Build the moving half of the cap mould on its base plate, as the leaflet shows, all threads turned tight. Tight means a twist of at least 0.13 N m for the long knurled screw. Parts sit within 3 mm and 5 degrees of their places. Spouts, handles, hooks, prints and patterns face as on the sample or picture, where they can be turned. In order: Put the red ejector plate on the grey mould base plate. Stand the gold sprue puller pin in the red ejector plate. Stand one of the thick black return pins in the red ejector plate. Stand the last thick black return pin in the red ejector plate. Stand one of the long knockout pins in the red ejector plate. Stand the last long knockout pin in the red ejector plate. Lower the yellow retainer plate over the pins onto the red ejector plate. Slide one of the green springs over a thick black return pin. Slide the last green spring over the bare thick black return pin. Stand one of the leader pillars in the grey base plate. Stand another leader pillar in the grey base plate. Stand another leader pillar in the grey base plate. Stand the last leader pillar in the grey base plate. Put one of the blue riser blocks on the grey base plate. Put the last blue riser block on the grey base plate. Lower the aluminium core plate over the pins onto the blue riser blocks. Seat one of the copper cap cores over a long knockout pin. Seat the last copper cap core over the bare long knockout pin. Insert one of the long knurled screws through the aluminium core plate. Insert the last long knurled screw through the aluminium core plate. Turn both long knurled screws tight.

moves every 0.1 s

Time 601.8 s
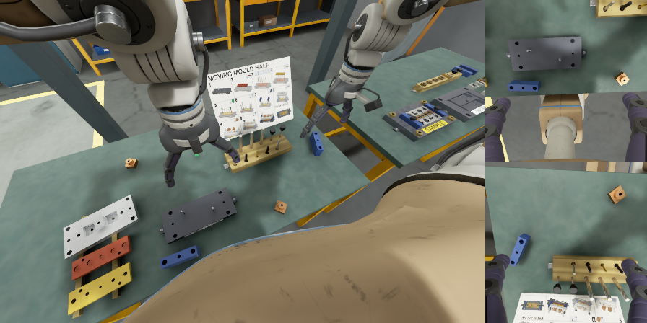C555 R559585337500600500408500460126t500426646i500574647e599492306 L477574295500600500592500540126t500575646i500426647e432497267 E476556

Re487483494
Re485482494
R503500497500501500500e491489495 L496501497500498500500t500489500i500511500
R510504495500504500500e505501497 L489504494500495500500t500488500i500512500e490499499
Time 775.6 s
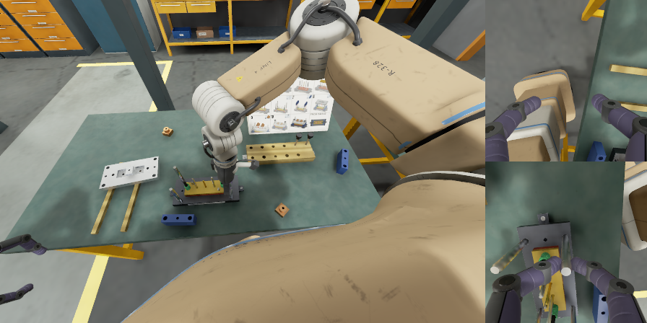C555 R488621309500600500493500400008t500487645i500512646e531525326 L375613252500600500477500597059t500538645i500463646e360526205 E476556

R502486499
R502490499
hold
hold
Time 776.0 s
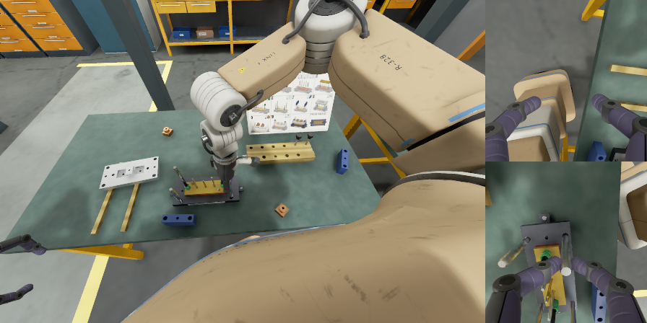C555 R488617309500600500493500400008t500487645i500512646e532523326 L375613252500600500477500597059t500538645i500463646e360526204 E476556

hold
hold
R501502499
R500505499
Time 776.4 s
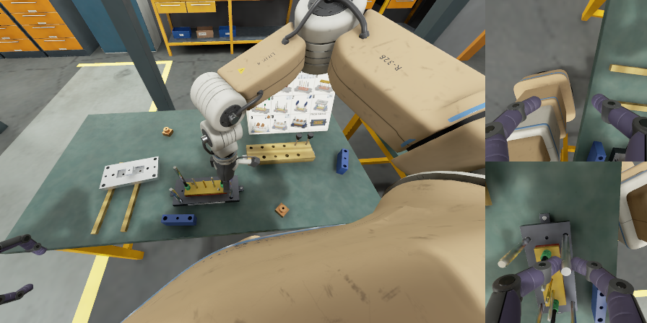C555 R488618309500600500493500400008t500487645i500512646e532524326 L375613252500600500477500597059t500538645i500463646e360526204 E476556

R500506499
R501506499
R501506499
R501504499
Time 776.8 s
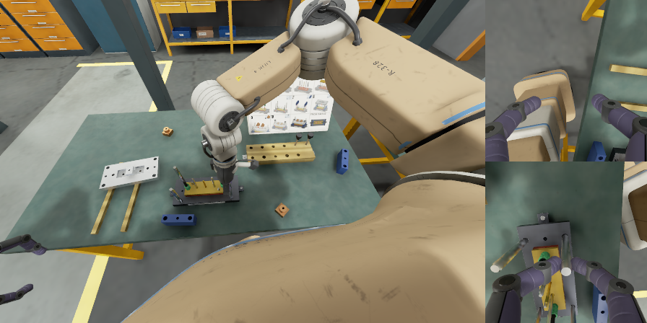C555 R487621309500600500493500400008t500487645i500512646e531526326 L375613252500600500477500597059t500538645i500463646e360526204 E476556

R502503499
R502503500
hold
R502501499
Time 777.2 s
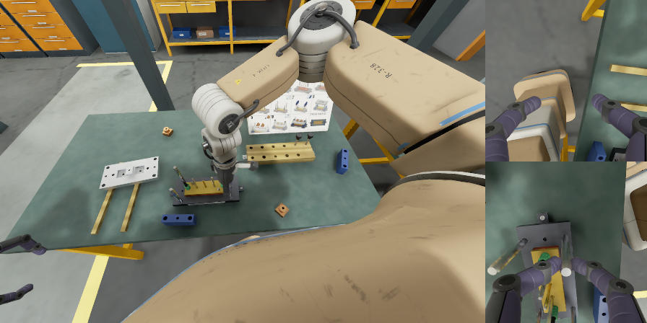C555 R487623309500600500493500400007t500488645i500512646e531527326 L375613252500600500477500597059t500538645i500463646e360526205 E476556

hold
hold
R502504499t500514493i500478489
R503507500t500524487i500465478
R503509500t500530481i500457468
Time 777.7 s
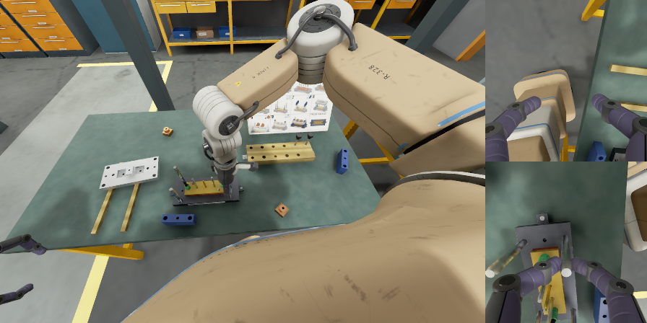C555 R487624309500600500493500400006t500488644i500511646e531528327 L375613252500600500477500597059t500538645i500463646e360526205 E476556

R503509500
R503509500
R502509500i500457469
hold
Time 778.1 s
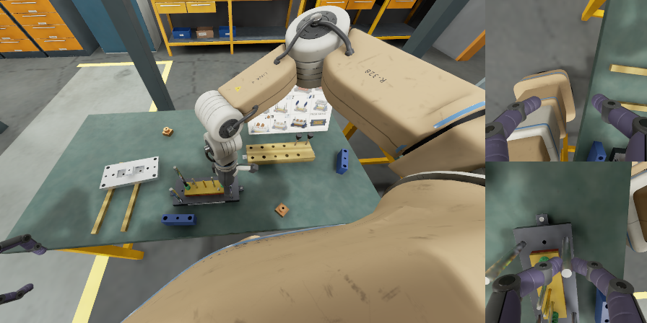C555 R487627309500600500493500400006t500489644i500511645e530530327 L375613252500600500477500597059t500538645i500463646e360526205 E476556

R503505499
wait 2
R502502499
R502499499
hold
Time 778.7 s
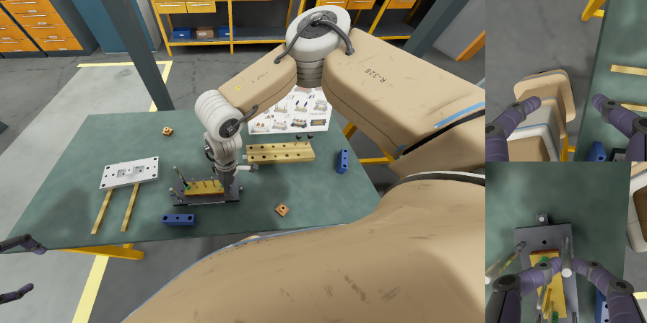C555 R488626309500600500493500400006t500489644i500511645e531530327 L375613252500600500477500597059t500538645i500463646e360526205 E476556

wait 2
Rt500516492i500475487
Rt500501500i500499500
Rt500498500i500502500
Rt500496500i500504500
Rt500489500i500511500
